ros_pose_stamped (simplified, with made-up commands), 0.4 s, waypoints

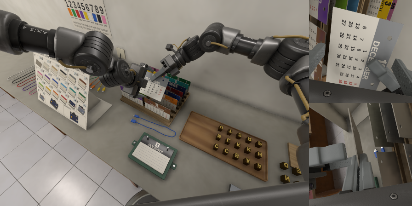R 588 -55 211, -10 80 -59, 57 -44 -69, 1. L 567 -19 205, 57 -44 -70, 55 -43 72, 110. Base. Head -6 50. Camera 127 -9 584, 64 -7 -76, -11 -99 0
right_pose: {position: {x: 0.5877, y: -0.0552, z: 0.2105}, orientation: {x: -0.844, y: -0.289, z: -0.094, w: 0.442}}
right_gripper: {position: 0.0010}
left_pose: {position: {x: 0.5672, y: -0.0187, z: 0.2053}, orientation: {x: 0.827, y: 0.406, z: 0.172, w: 0.349}}
left_gripper: {position: 0.1100}
base: {forward: 0.0000, left: 0.0000, turn_left: 0.000}
head: {pan: -0.110, tilt: 0.866}

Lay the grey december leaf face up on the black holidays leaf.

right_pose: {position: {x: 0.5880, y: -0.0552, z: 0.2104}, orientation: {x: -0.844, y: -0.289, z: -0.094, w: 0.442}}
right_gripper: {position: 0.0001}
left_pose: {position: {x: 0.5763, y: -0.0255, z: 0.1941}, orientation: {x: 0.826, y: 0.406, z: 0.170, w: 0.352}}
base: {forward: -0.0001, left: 0.0000, turn_left: 0.000}
head: {pan: -0.111, tilt: 0.866}
